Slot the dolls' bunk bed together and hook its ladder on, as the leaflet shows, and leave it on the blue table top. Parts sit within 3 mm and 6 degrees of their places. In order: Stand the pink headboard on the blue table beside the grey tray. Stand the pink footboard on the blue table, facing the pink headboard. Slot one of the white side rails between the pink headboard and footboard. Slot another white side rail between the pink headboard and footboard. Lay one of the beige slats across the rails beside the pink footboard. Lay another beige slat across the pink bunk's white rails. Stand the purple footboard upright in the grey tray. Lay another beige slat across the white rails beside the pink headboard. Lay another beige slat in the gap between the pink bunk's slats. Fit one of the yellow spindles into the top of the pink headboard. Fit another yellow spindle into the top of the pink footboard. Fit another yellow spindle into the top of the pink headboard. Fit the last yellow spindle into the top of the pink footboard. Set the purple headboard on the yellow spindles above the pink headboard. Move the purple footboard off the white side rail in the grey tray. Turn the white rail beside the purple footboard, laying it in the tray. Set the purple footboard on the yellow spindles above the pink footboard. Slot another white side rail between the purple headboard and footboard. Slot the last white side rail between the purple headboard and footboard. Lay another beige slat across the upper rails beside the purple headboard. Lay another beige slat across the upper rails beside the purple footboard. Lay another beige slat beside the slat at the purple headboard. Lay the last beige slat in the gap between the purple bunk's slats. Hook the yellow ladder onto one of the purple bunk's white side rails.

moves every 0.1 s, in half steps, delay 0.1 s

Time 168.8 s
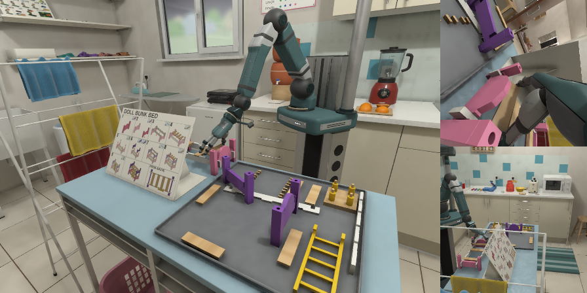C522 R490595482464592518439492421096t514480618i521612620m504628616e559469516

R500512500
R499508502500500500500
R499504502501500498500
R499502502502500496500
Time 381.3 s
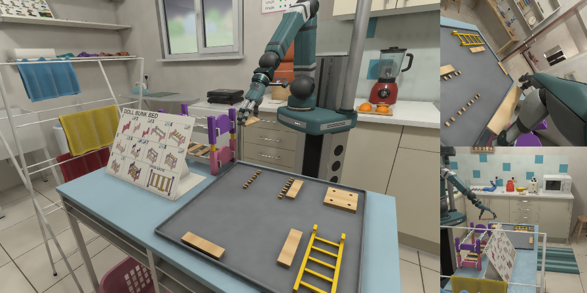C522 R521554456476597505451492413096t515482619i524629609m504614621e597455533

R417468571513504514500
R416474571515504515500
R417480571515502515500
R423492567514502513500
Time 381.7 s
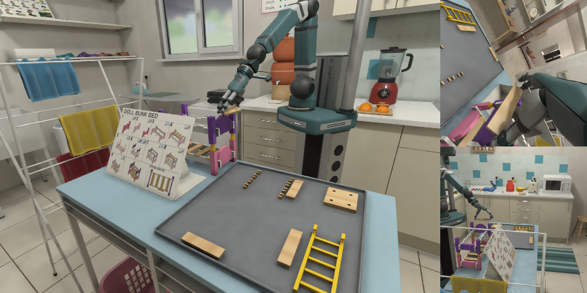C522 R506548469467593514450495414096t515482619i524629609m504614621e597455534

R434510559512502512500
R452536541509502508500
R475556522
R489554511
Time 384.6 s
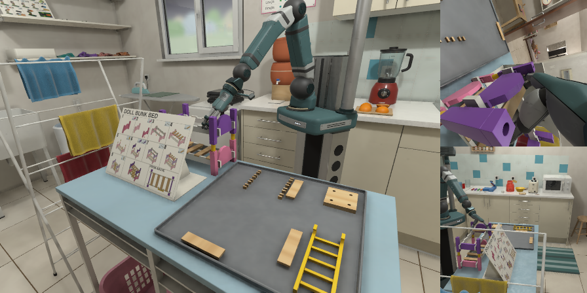C522 R492566482462589525449502414096t515483619i523629610m504613621e581458526

hold
hold
Ri501501499
R500502500500500500500i501503498
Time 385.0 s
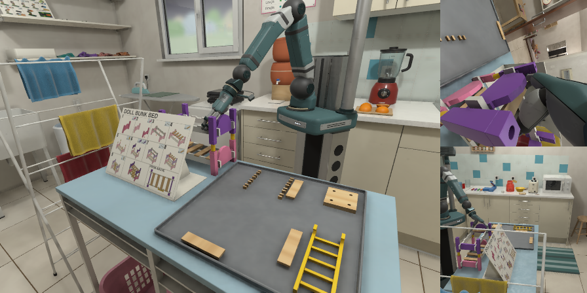C522 R491567482462589525449502414096t515483619i523627611m504613621e581458526

Ri502504497
R500496500
R500492500t501504501i501503498
R500488500i501502499
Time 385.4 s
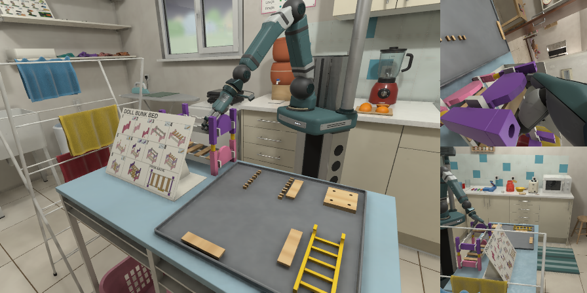C522 R491567482462589525449502414096t515483619i524630609m504614621e581458526

R500486500t499503501i500501500
Ri499498502
R501498498
Ri499499500
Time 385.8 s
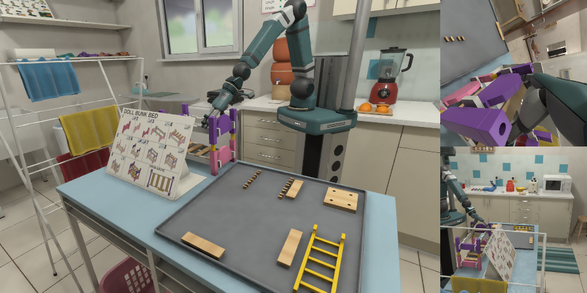C522 R491564482462589525449502414096t515483619i523630610m504613622e582458527

R500500500i500501499
Ri501502498
R499500502502500496500i501501499
R499500502502502494500
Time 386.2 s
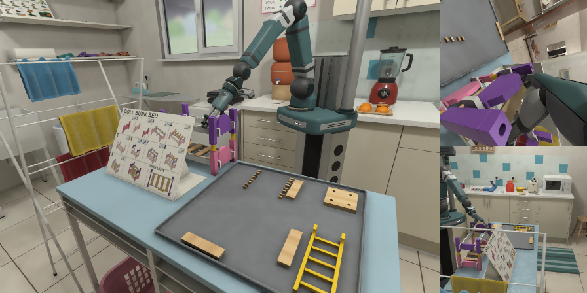C522 R491564482462589525449503414096t515484619i523631609m504613622e582458527

R499502502501502494500
R499504502502502494500
R499508502i500498501
R498512504i500497502
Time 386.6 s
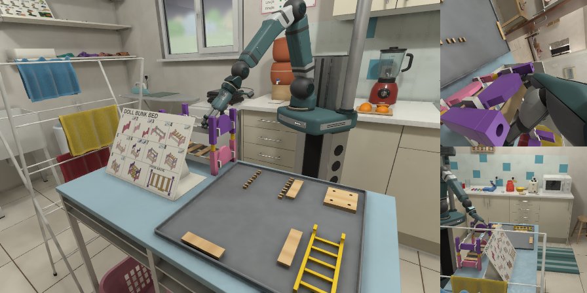C522 R491565482466590526448505415096t515484619i523630609m504613621e581458526

R500510504502500496500i500497502
Ri500498502
R500504504502500496500i500500501
Ri500502499
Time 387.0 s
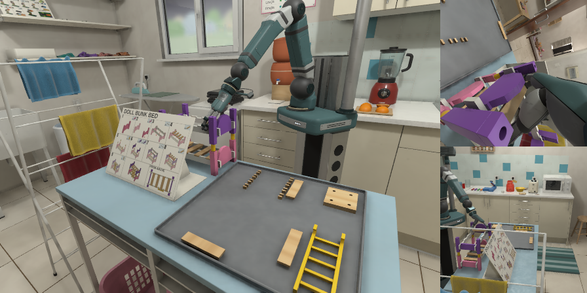C522 R492566482467591527448507415096t515484619i523627611m504614621e581459526

R498502504502500496500i501503497
Ri501502498
R499502502502500496500t500501500i501502498
R499502502
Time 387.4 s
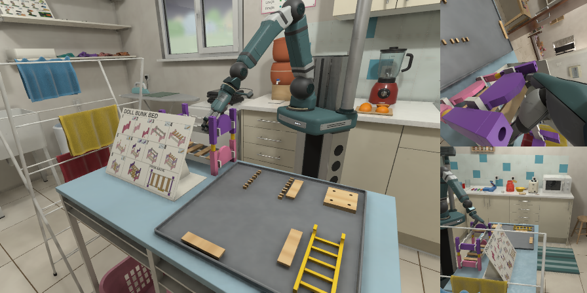C522 R492567482469591528448508415096t515484620i523629610m504615621e580459526

R499504502503500497500
hold
R500504500501500498500i500499501
R502506501501500498500t499501501
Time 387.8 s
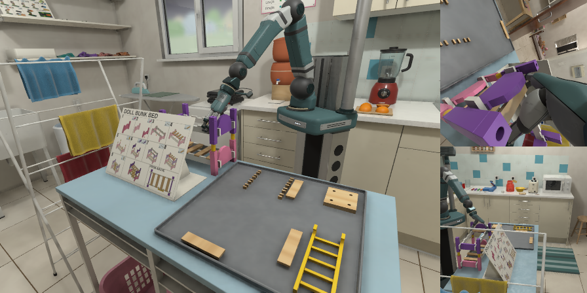C522 R492567482471591529449510415096t515484619i523630609m504615621e579459525

R502508501i500498502
R500508500t499502501i501498502
R499506502t500503501
Ri501500500
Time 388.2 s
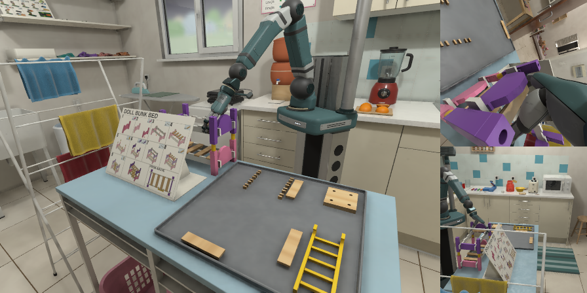C522 R492568482472592529448511415096t514483619i523628611m504614621e579459525

Rt501503501i501502498
Ri500502498
Ri499502498
R500498500i498502498
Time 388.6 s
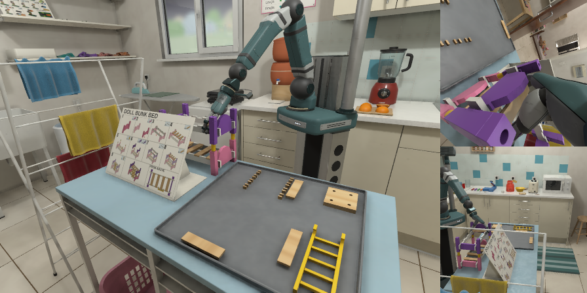C522 R492568482472591529449511415096t514483619i524628610m504615621e578459525

R500492500
R500488500
R500486500i501501499
Rt499503501i503500500
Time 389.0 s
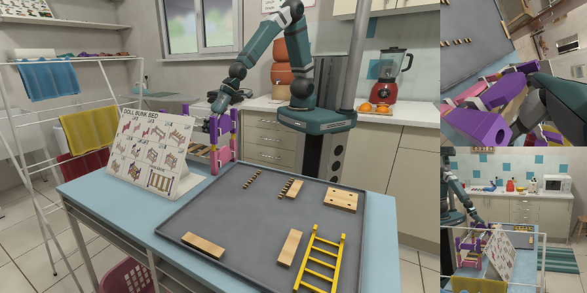C522 R492567482472591529449511415096t515483619i522630609m504614622e579459525

R500496500i504499501
Ri504498502
Ri503498502
Ri501498502
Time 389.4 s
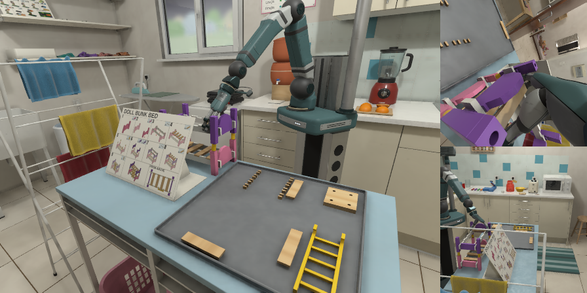C522 R492566482472592529448511415096t516484619i525629610m504613622e580459526

R499500502503498499500i499500501
R498500504503498497500i496502499
R499502502t498501500i496502498
R500506500501500498500i496502498
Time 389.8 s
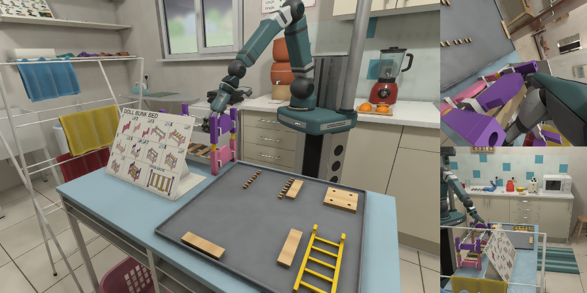C522 R492566483473591530449513415096t515484620i524628611m504613622e579459525

R502506501i498502498m501497501
R502504501501500498500i501502498
R501504503502500496500t500501501i504502498
Ri504501499
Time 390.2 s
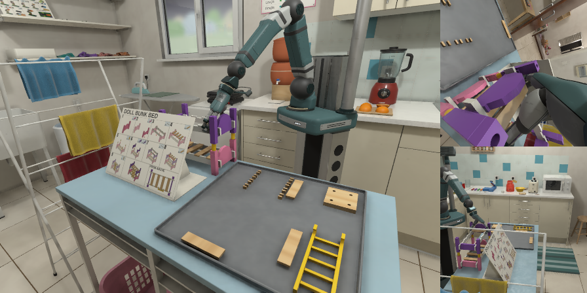C522 R492567483474592530449514415096t514484619i520630609m504613622e579459525

R502504501503498497500i504499501
Ri504497502
R501504503502500496500i503495503
Ri501495503
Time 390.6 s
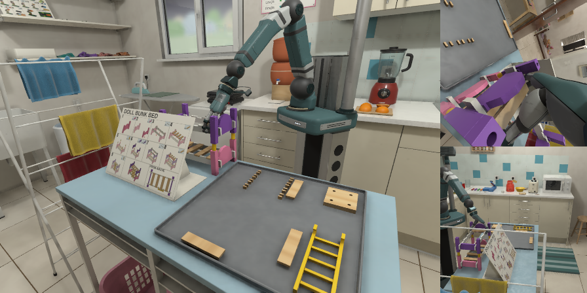C522 R492567483475592531450516415096t515483620i525630609m504614622e578459525

Ri499497502
R500504500503498497500i496499501
Ri496500500
R501504498i496502499
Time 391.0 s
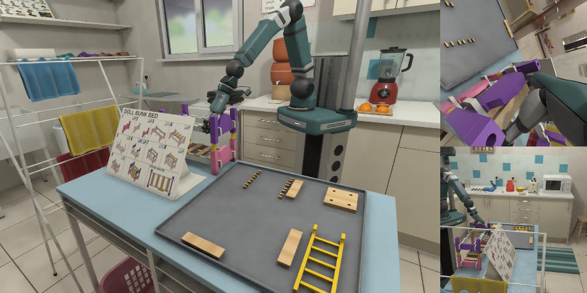C522 R492567483477592532450517415096t515483620i524625612m504614622e578460524

Ri498504497
Ri501505496
Ri502503498
Ri504501500
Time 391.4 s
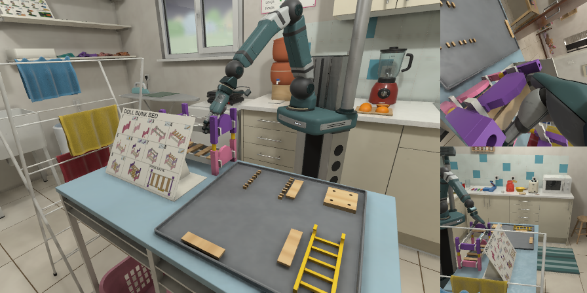C522 R492568483478592533450518415096t515483619i521629609m504614622e577460524

R500498500i504499502
R500492500i504497502
R500486500i503497502
R500488500500500500500i501499500
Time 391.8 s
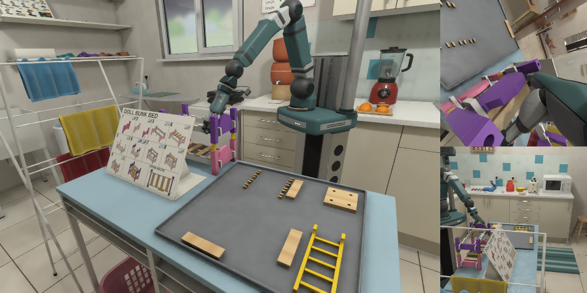C522 R492567483478592533450518415096t515484620i525628611m505613622e578459525

Rt500502501i499501499
Ri496503497
Ri496504497
Rt500501500i497503498
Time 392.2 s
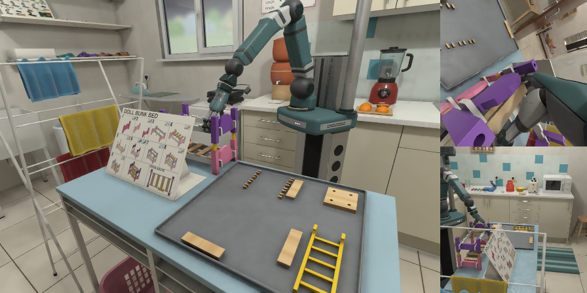C522 R492566483478592533450518415096t515485621i524628610m505612622e578459525

R502500501i500500501
R503500503502498501500i501498501
R503500503503496499500i502498501
R501504503m500498500
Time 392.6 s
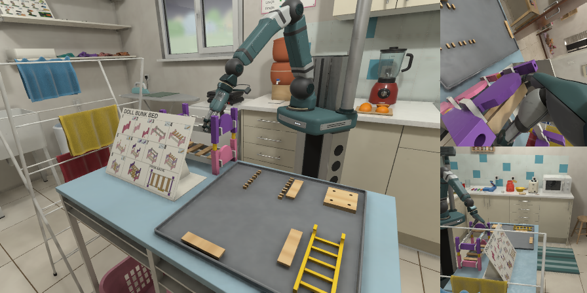C522 R492566483478592533451519415096t514486620i522630609m505612622e579459525

R501506503501500498500i501500500
R503506503502500496500i501499502
Ri501498502
R499504502502500496500t501500500i502498502
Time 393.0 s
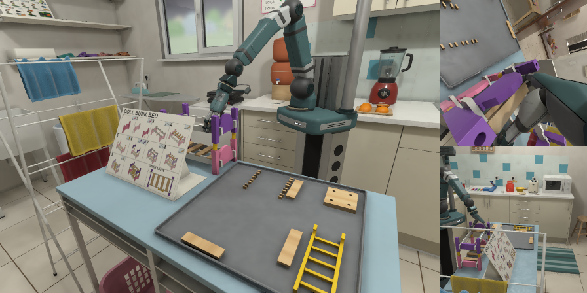C522 R493566483479592534452520415096t514486620i523629610m504613622e578459525

Ri500500499
R500502500501500498500i499502499
R502502501502500496500t501501500i498502498m500497501
Ri498503497
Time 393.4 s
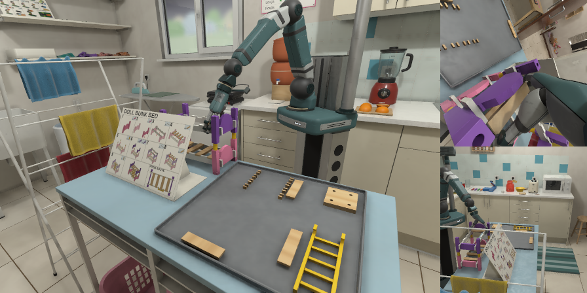C522 R493567484480592535452522415096t514485620i524628611m504613622e577460524

R500502500501500498500i500501499
R500502500501500498500
R500502500i502499501
R500502500i503498502
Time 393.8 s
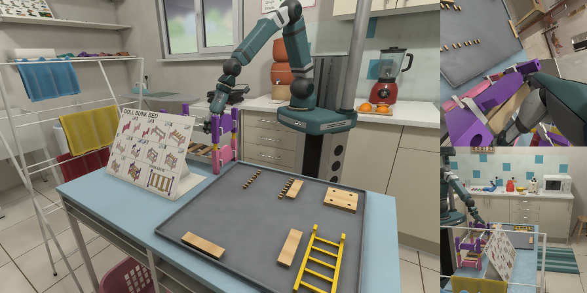C522 R493567483482592536452524415096t514485620i523630609m504613622e577460524

Ri503497503
Ri502497502
Ri500499501
R500498500i497502498
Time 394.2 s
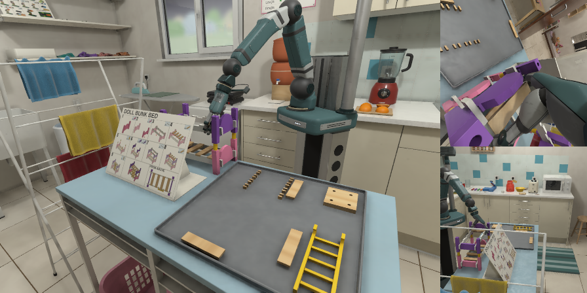C522 R493567483482592536452524415096t514485620i525627612m504612622e576460524

R500488500i496502498
R500484500t500501501i497502498
R500488500i499502498
Ri501501499
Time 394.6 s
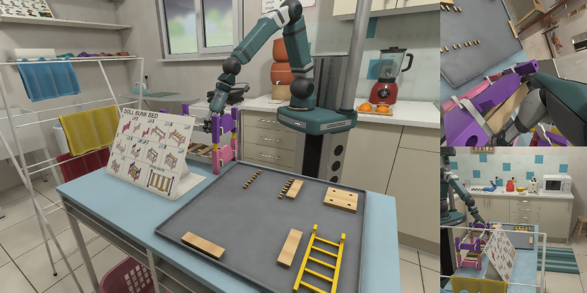C522 R493565483482592536452524415096t515486620i522629610m504612622e577460524

Ri502500500
Ri503499501
Ri504498502
R499500502i503498502
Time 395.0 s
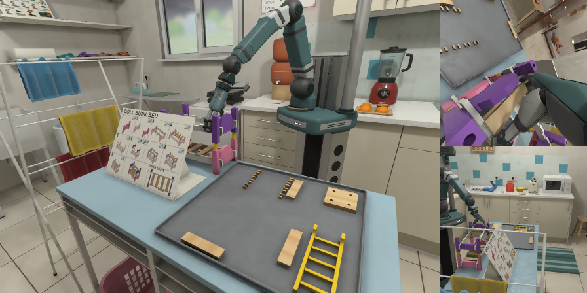C522 R493565483482592536452524415096t514486621i524629610m504611622e578460524

R497500501
R496500500i499500500
R496500500i496502498
hold
